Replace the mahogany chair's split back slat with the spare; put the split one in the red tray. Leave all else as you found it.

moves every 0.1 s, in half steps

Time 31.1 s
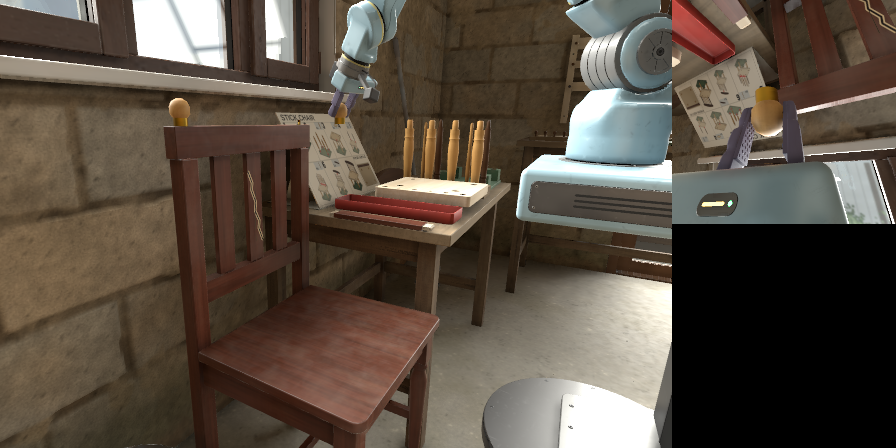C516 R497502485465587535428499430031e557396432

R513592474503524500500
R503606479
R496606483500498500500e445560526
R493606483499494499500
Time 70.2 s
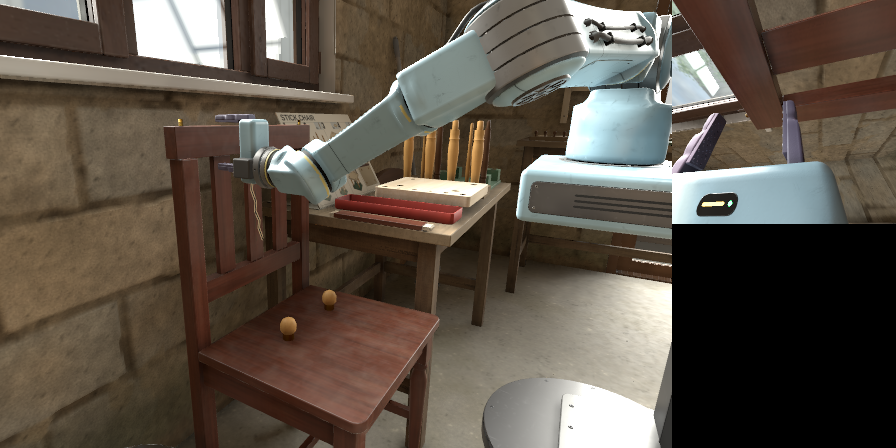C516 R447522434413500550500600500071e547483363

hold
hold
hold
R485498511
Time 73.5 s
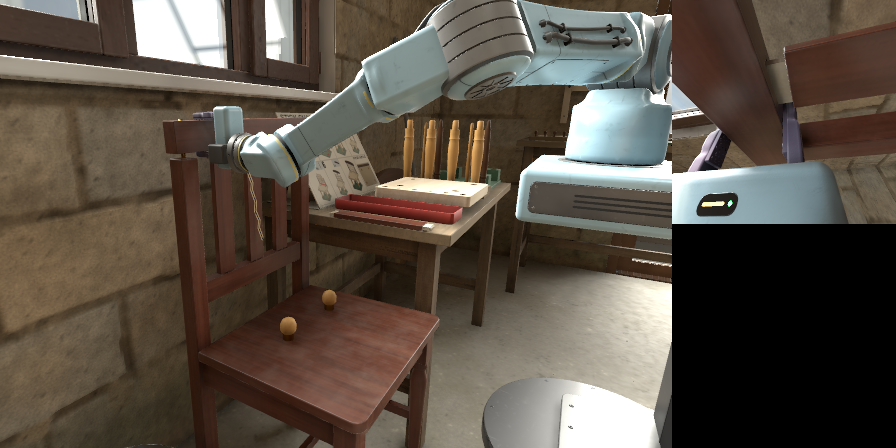C516 R435517442414501551502600502054e538480373

R500474500
R501478499
R501480499501502501500
R500480500
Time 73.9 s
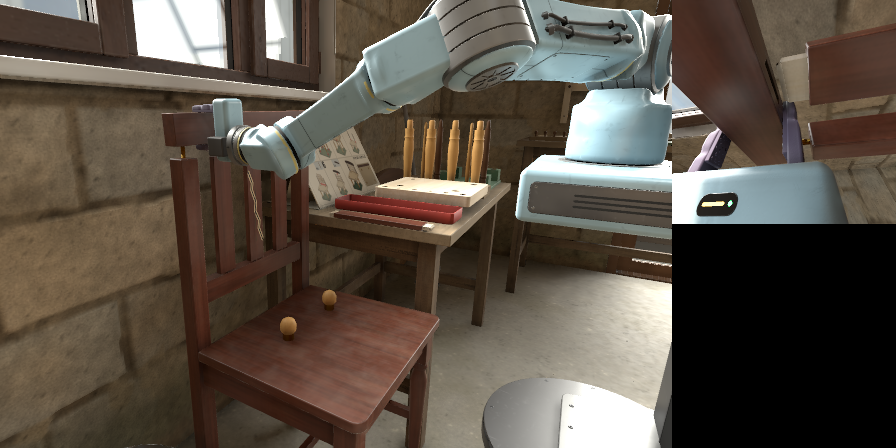C516 R435513442414500551502600503054e539478373

R500480500
R501480499
R501480499
R501480499
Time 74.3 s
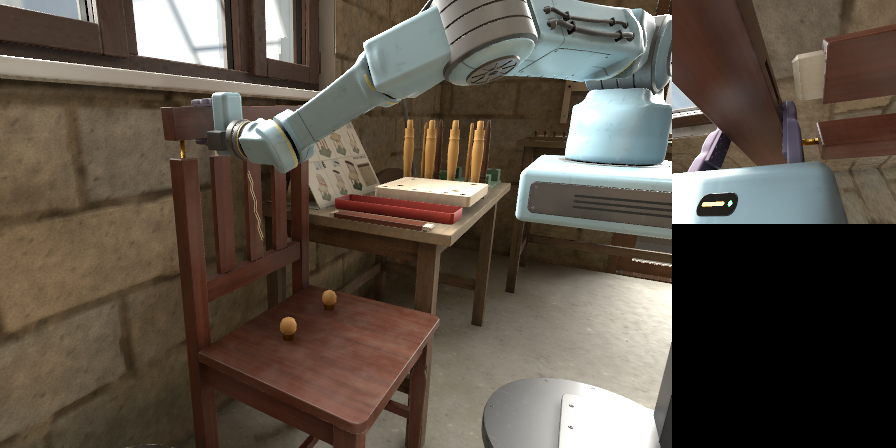C516 R435511442414500551502600503054e539476372

R501480499
R501480499
R501480499
R501480499
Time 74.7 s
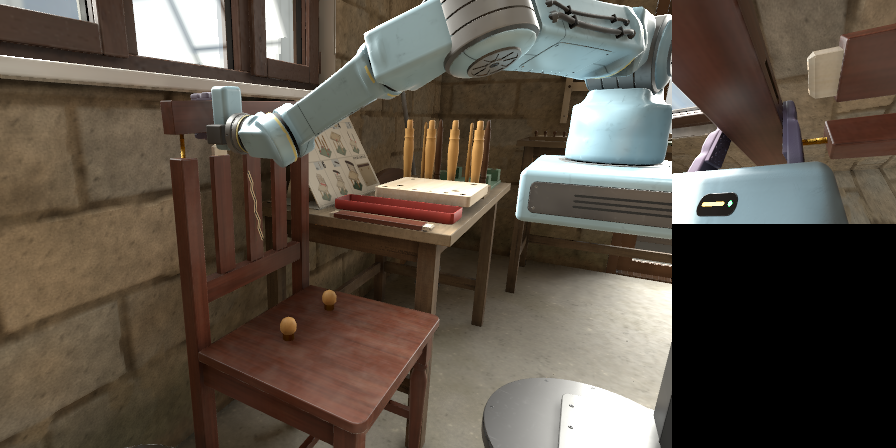C516 R435508442414500551502600503054e539474372

R501480499
R501480499
R501480499
R503480500
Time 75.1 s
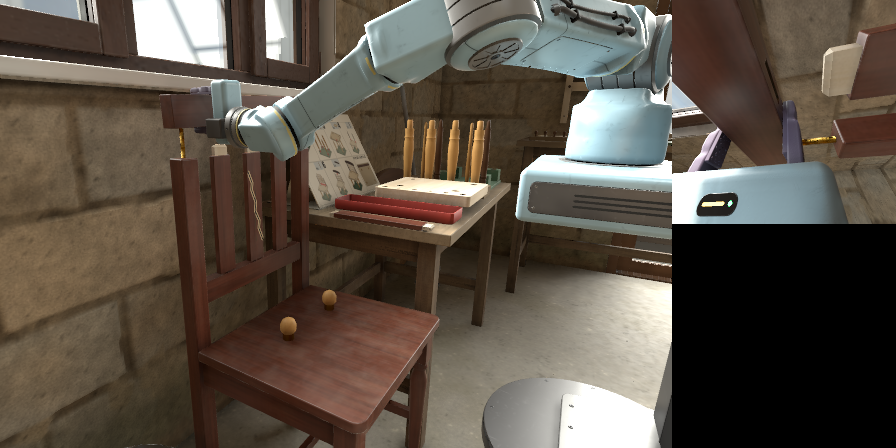C516 R435506442414500551502600503054e539472372

R501480501
R500480500
R500480500
R503482500499500501500
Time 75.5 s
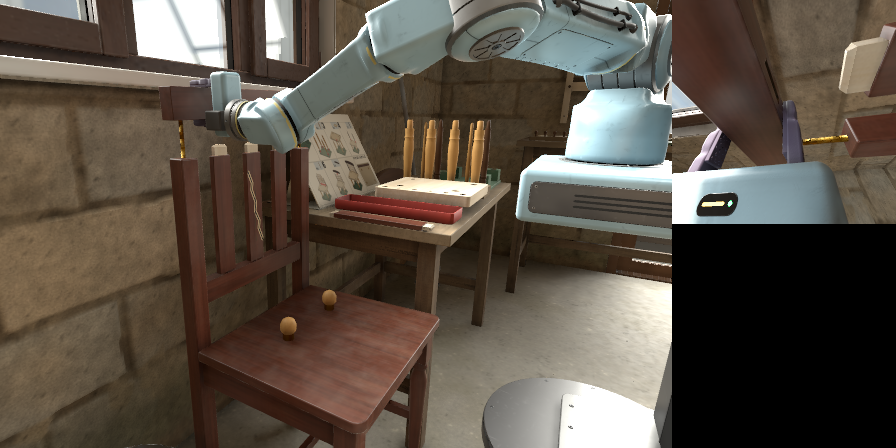C516 R434502442414500551501600503054e539470372

R503490500
R501496501501500499500
hold
hold
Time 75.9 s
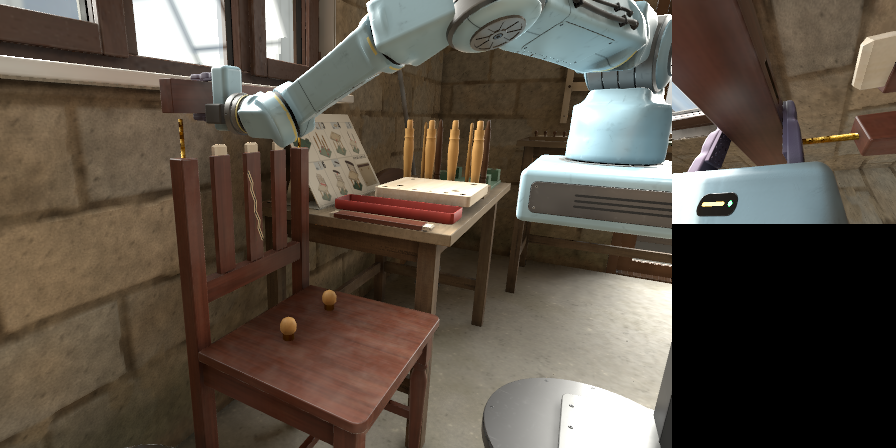C516 R435500442414500551500600501054e539468372

R500504500
R500504500505500497500
hold
hold
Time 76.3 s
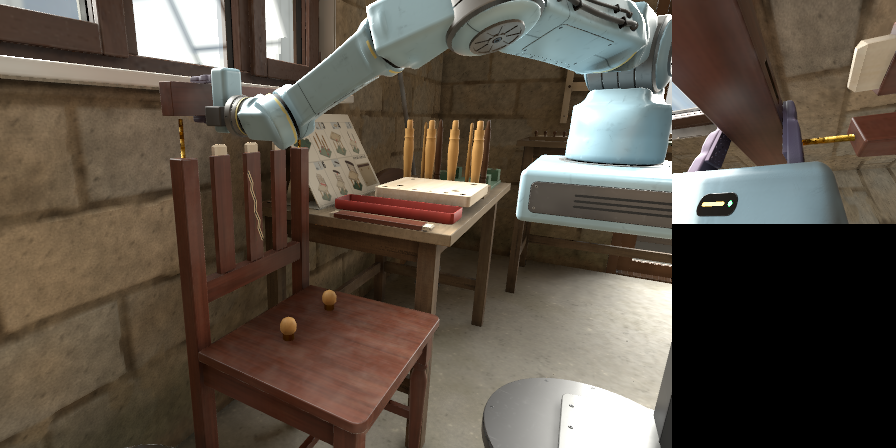C516 R435501442414500551501600502054e539468372

R522496482501500493500
R546494461497500489500
R569496441492502482500
R577508435490502478500
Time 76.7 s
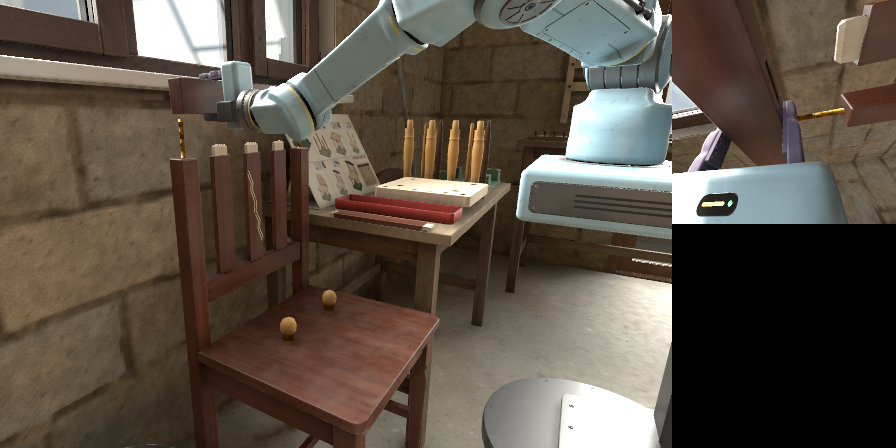C516 R443501435415508551508600497054e546460365

R583524432489500477500
R580544435487500475500
R572566444489502477500e542474471
R561582453490502478500e527496479
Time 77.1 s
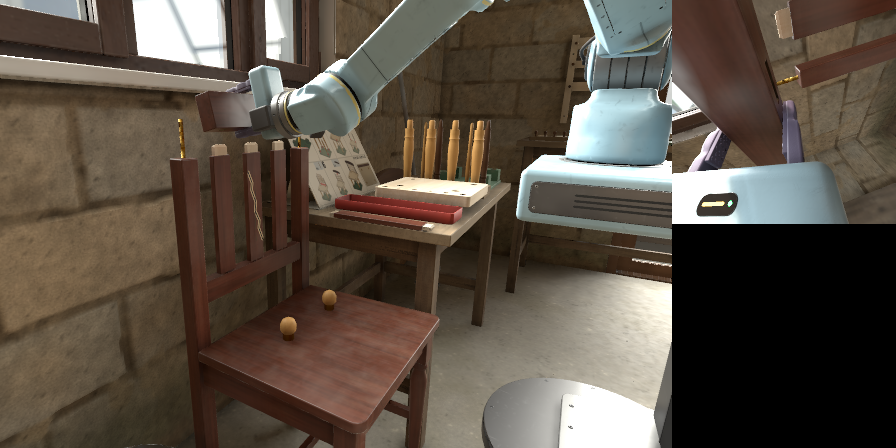C516 R460510421418527550523596487054e557450357

R552596463489500479500e515516484
R544602472490500481500
R538606478492502482500
R536606478493502483500
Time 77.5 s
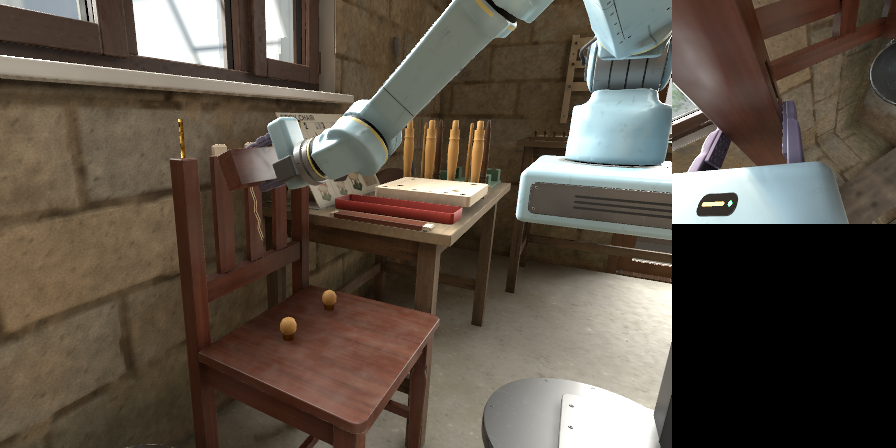C516 R470531414423542548535591478054e559456354

R534606480495500485500
R536606481495500485500
R536606481493500483500
R537606479493502483500e486546506
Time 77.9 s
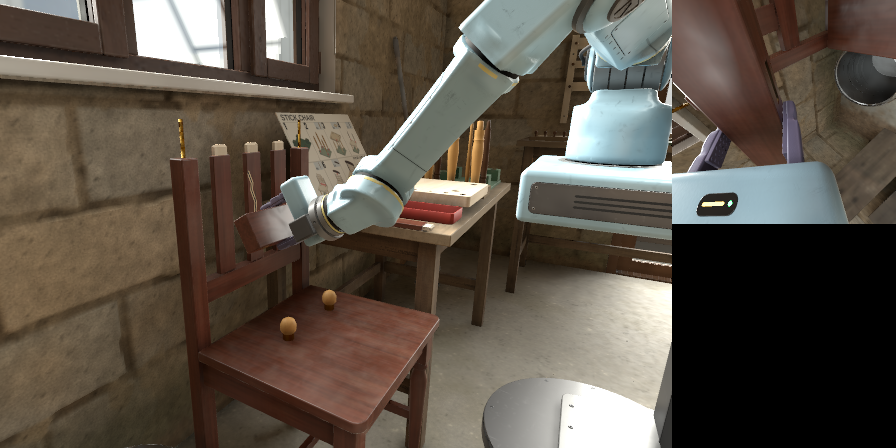C516 R477555409428553544545585471054e557467354

R537604479493502483500e490550505
R536604478493500483500e496556499
R536604481493500483500e499564501
R536602481493500483500e500564503
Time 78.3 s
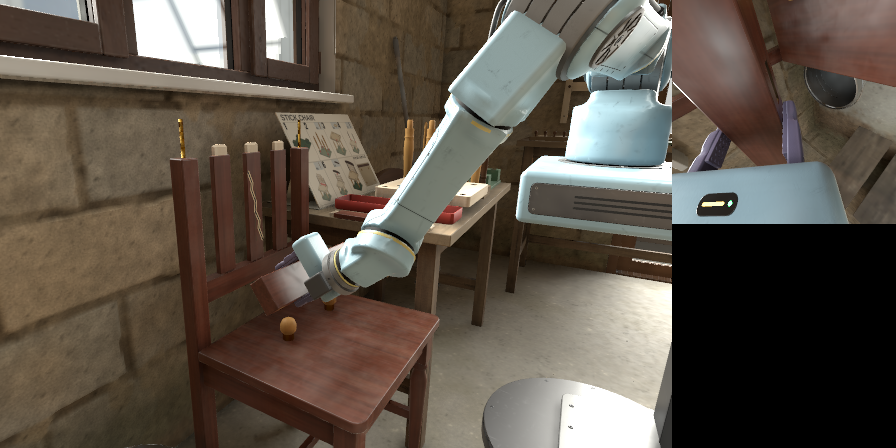C516 R485578405435564540553577465054e554477356

R534602482495500482500e494564510
R529596486493500481500e487554518
R519580490489500479500e469536534
R511570497487500475500e455518551
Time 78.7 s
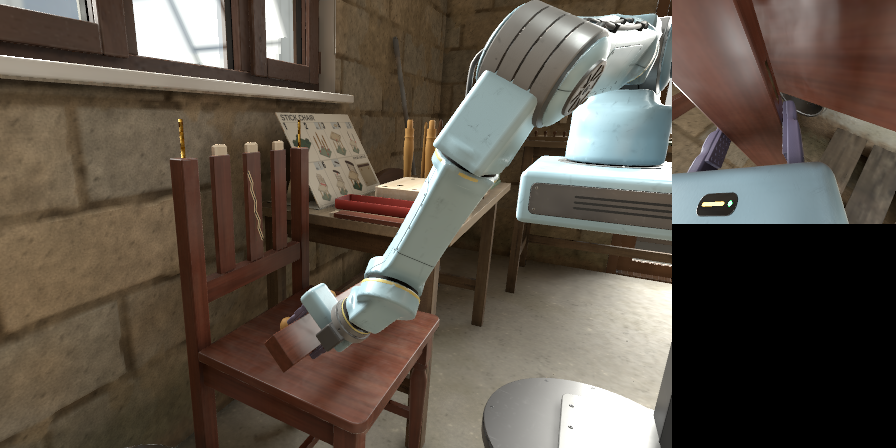C516 R491599401444575534563566458054e549488362

R503552503486500471500e441502566
R500534506483502468500e438484576
R499514504481504467500e443472575
R496504504481504467500e453474571
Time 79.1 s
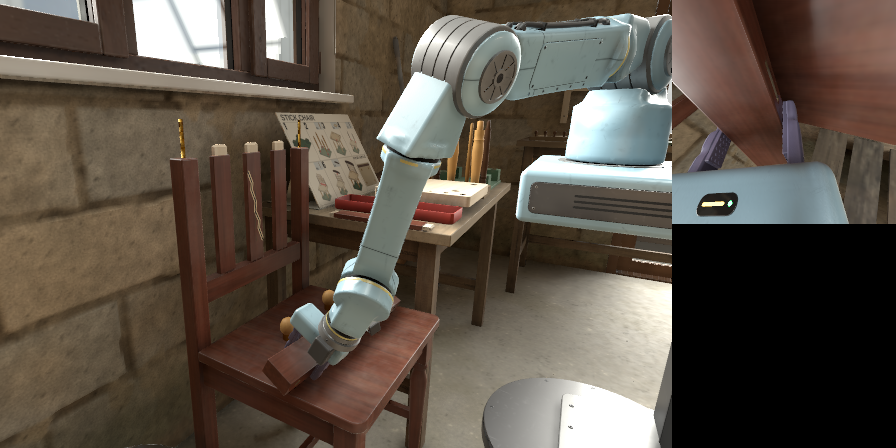C516 R491608401462590523574544449054e535485379

R496504504481502467500
R496502504483502468500e468490563
R499504504483504468500e469496571
R498506509482506466500e471508568
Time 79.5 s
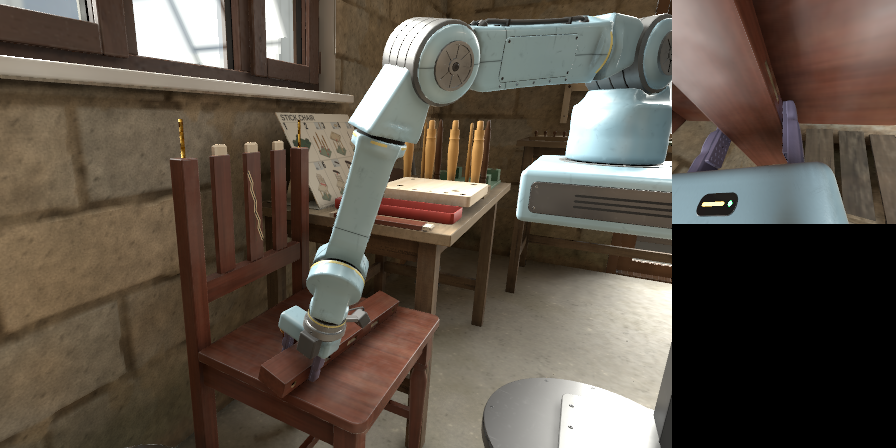C516 R490609401482598510580521444055e528483392

R494506513486506471500e479512556
R496504507492502482500e493512526
R500506500497500489500e499516507
R500506503498502490500e500516503
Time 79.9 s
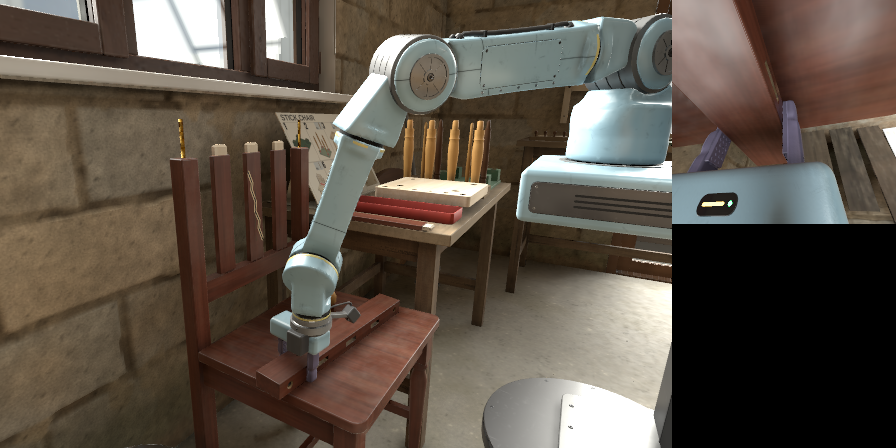C516 R489611402498600501580502440054e525486401

R500504500
R500500500
hold
hold
R501502499500500500517
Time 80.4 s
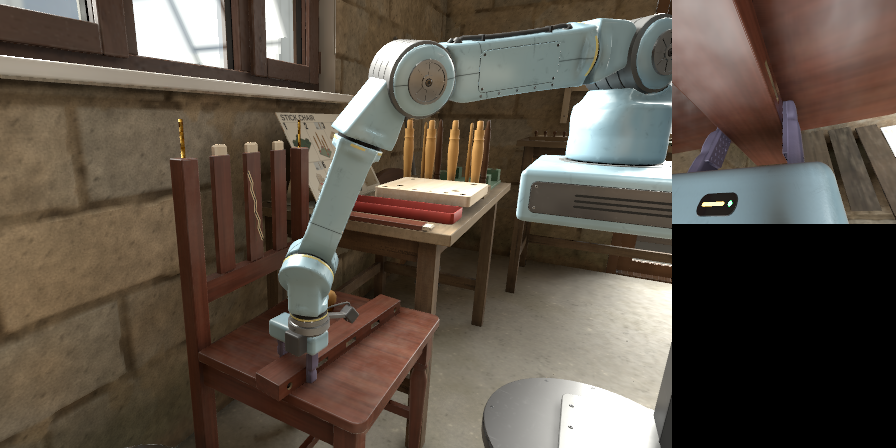C516 R489612403500600500580500440054e525487402

R504498496
R507492495
R507482495
R505466497e501464487
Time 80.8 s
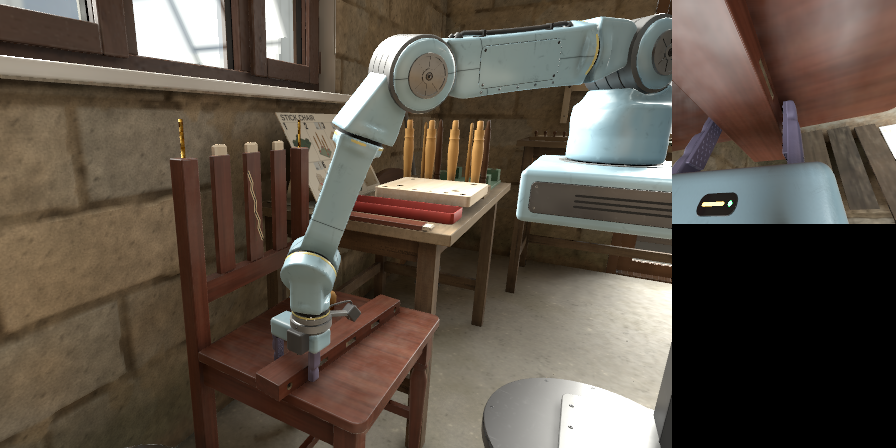C516 R490610402500600500580500440072e525484401

R503452500500502503490
R496444510499510510500
R493442523495522517500
R486430536494532527500
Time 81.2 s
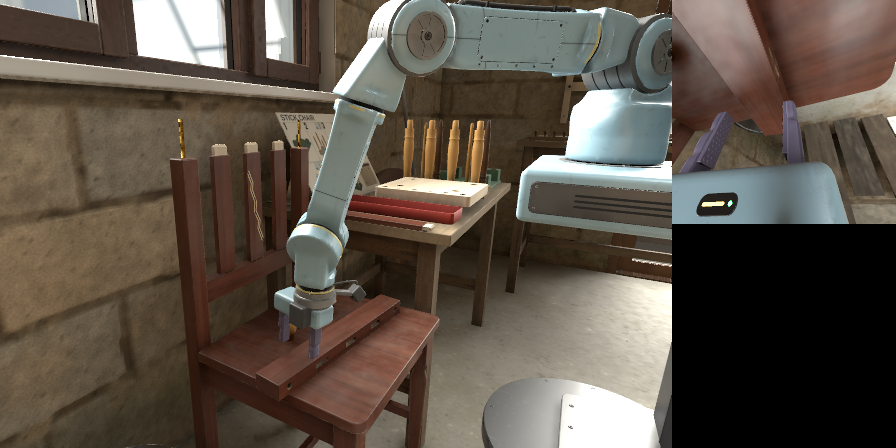C516 R490598404493600499575505434062e523471404

R481418545492540533500
R476412551492542536500
R472416555492542536500
R466420556494544537500
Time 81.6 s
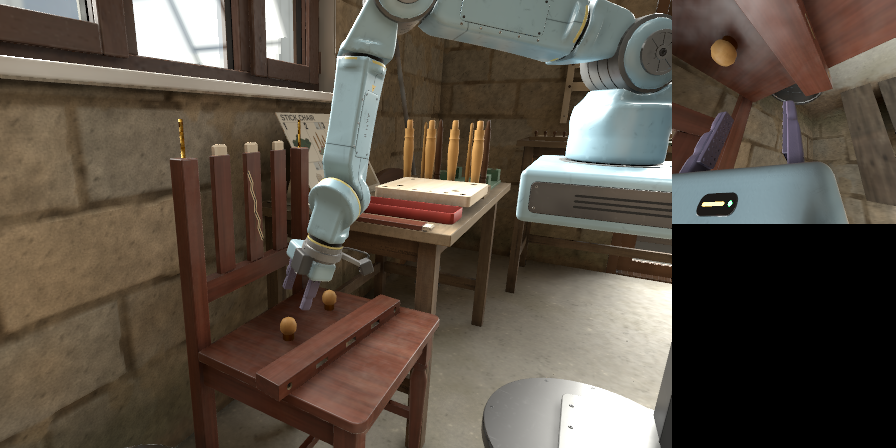C516 R485580414467594500548517414062e522453425

R462424560492544539500
R460426563491542537500e512466591
R457430566491542537500e513474579
R454432566494542537500e513480560
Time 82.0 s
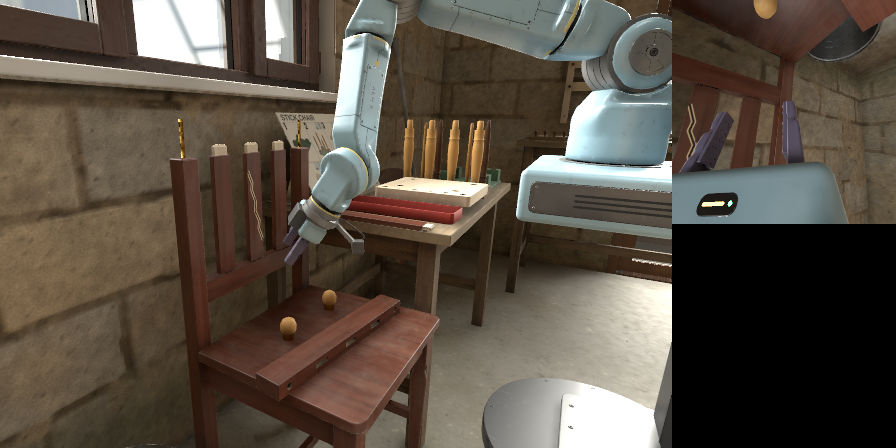C516 R476564428444582510513520403062e524445443

R453434568494542537500e513482546
R454436569492542536500
R456434568491542537500
R456434568492542539500
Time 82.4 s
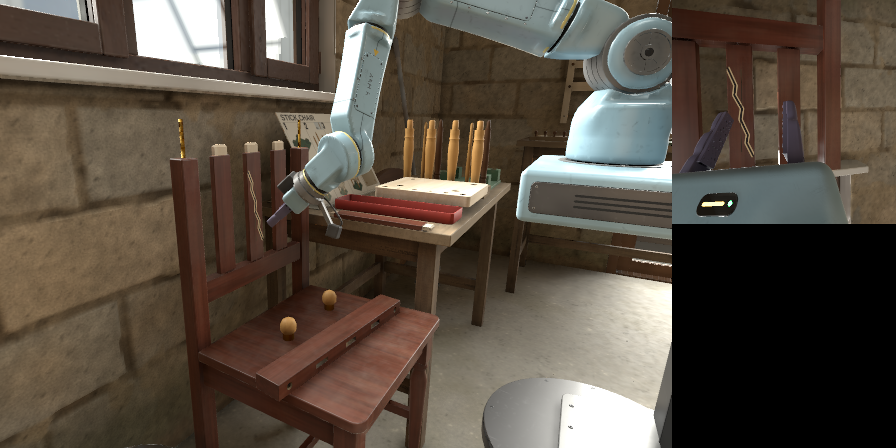C516 R466549442429566526476513404062e527441451

R459438568493542534500
R466448553494534527500
R478464537497522521500
R488482519498512511500
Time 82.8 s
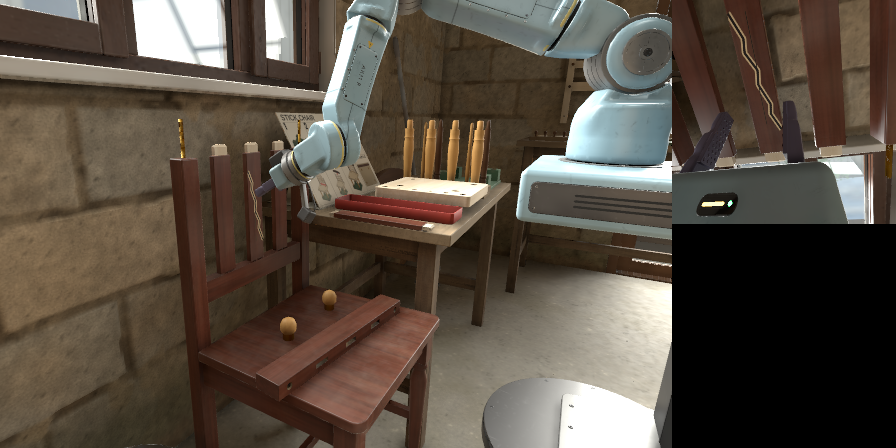C516 R459538454425551542452501412062e528439453

R497496506500504503500
R500498500
hold
hold
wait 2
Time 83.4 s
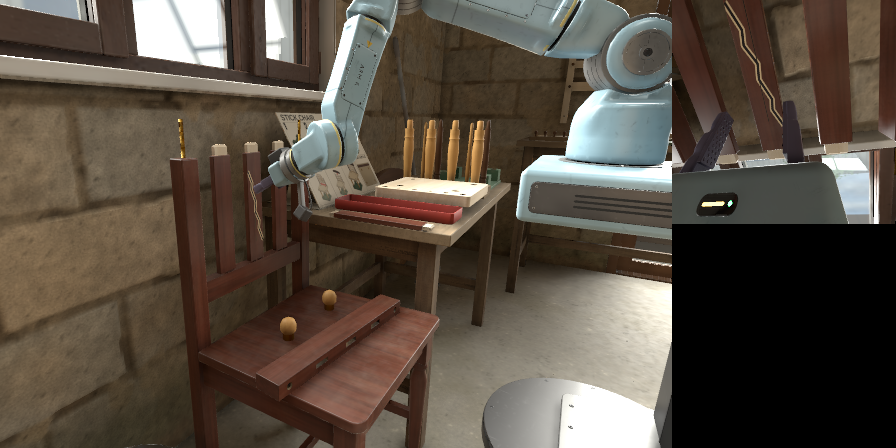C516 R459538455425550543450500413062e528439453

R488510508500500500497
R475518516499500499492e495524514
R470522522
R470522524
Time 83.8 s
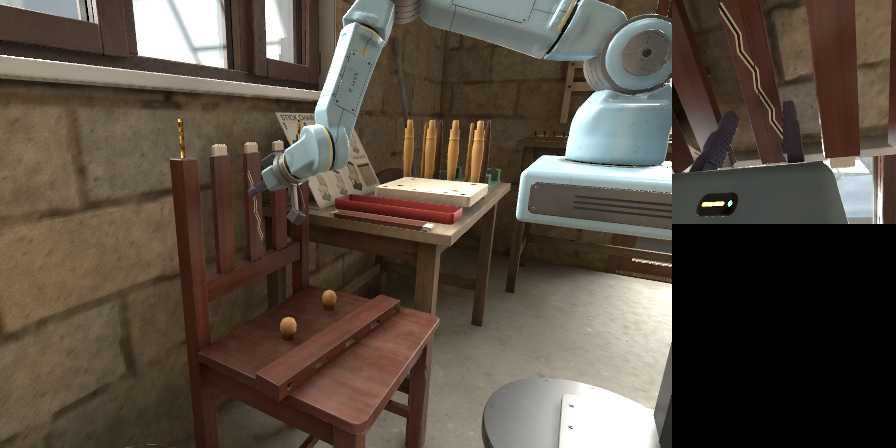C516 R454541458426551543450500413054e527443455

R474518520
R484514518500500500495
R494506510
R499502507
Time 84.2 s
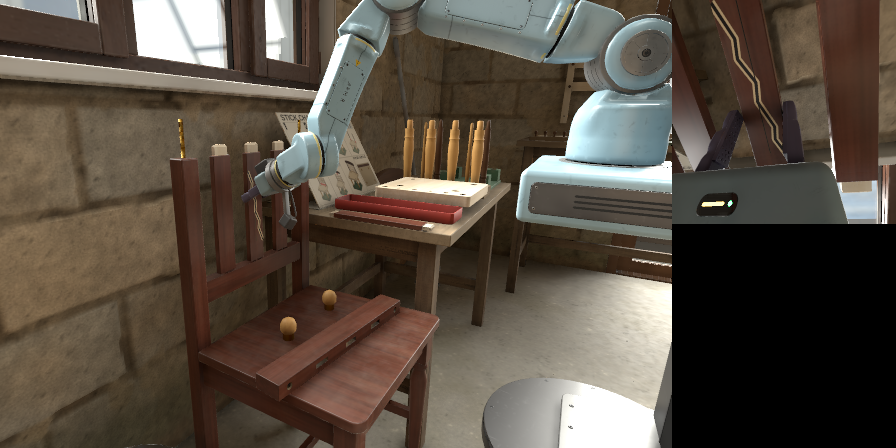C516 R451544461425551543450500413049e526447457

hold
hold
hold
R501500499500500500460
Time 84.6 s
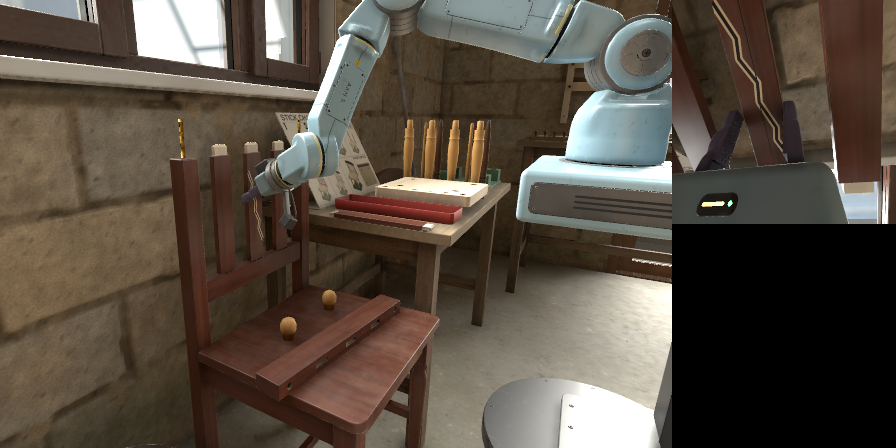C516 R451544462425551543450500413049e526447457

R500500500500500500460
R500500500500500500460
R500500500500500500490
R500500500500500500490
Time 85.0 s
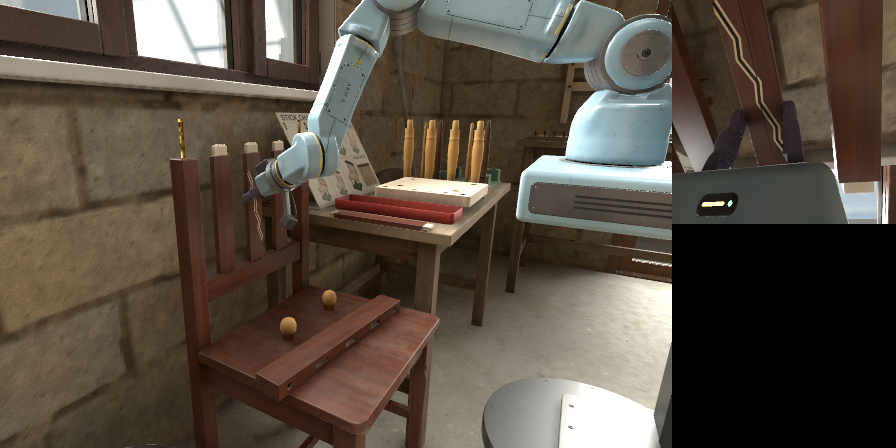C516 R451544462425551543450500413043e526447457

R500500500500500500490
R500498500
R500494500
R500488500
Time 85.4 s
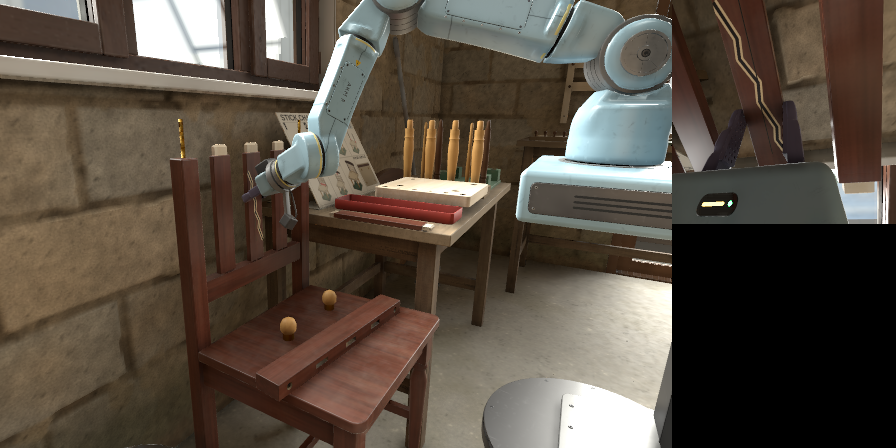C516 R451544462425551543450500413043e526447457

R500482500
R500474500
R501470499
R501470499
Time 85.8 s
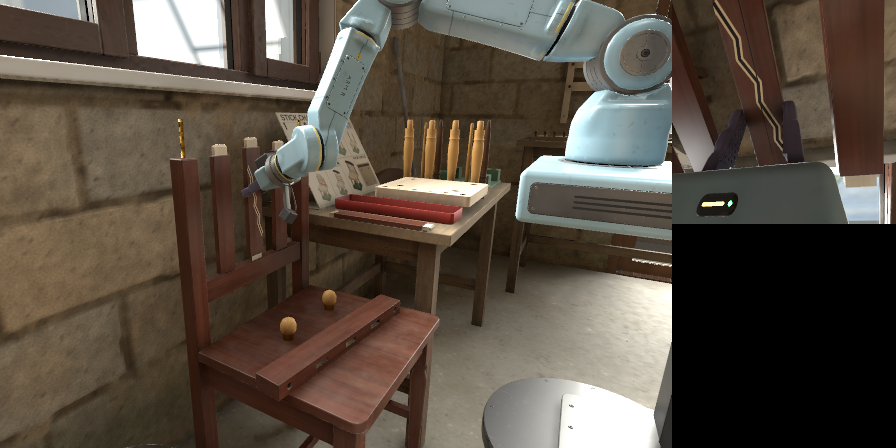C516 R451541462426552543450499413043e527444457

R503464497
R503462497
R504474498
R500492503
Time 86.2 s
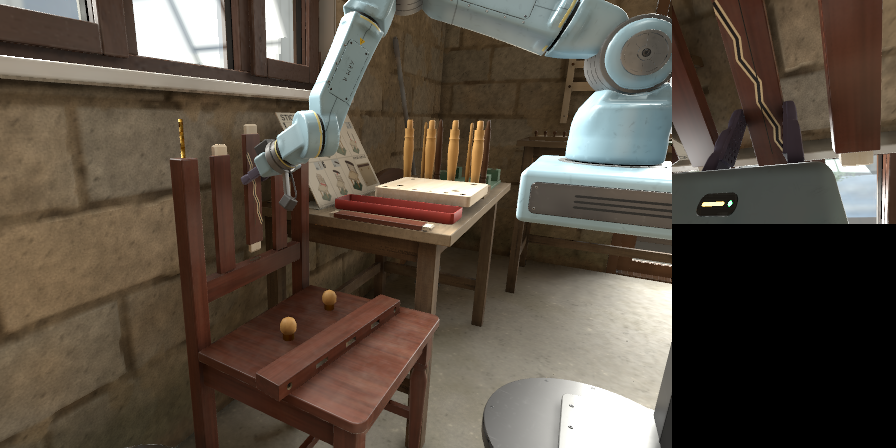C516 R451534462425551543450500413043e529439456

R500492500e503496508
R500496500e502498507
hold
R500500500
hold
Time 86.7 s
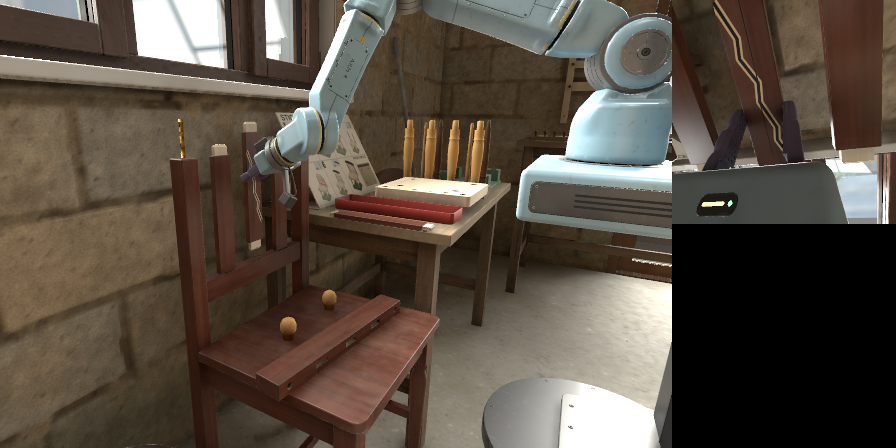C516 R451533462425551543450500413043e529438457

hold
R523494486503498497500
R549486472508494494500
R573472463519484485500
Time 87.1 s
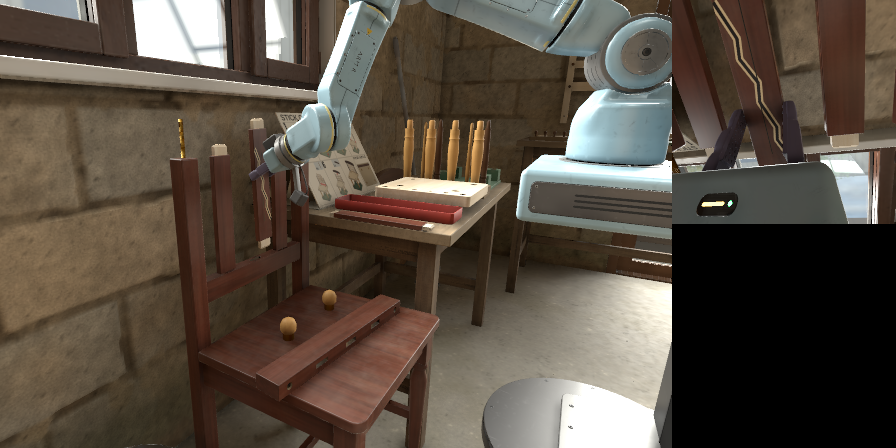C516 R458531458426552542453506412043e531434455

R586466461531474474500e528430469
R593458462543462464500
R595456469550454456500
R594460482554450454500
